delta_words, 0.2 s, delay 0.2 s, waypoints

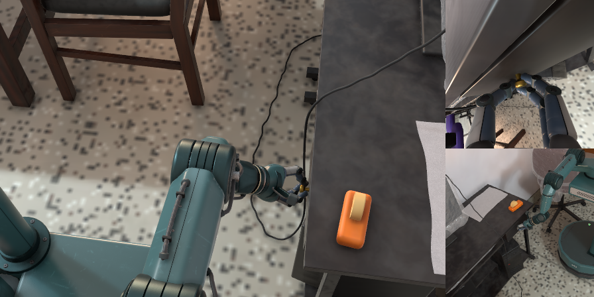R 140 1100 575, 73 65 21, -36 62 -70, 0, tips 0 -10 122, 10 8 123, -10 1 121. Camera 1138, -2 85 52, 100 3 0

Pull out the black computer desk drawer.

R left 74 up 1 away 10 ccw 1 tipright 1 close 1t500527483i500476487m500487492
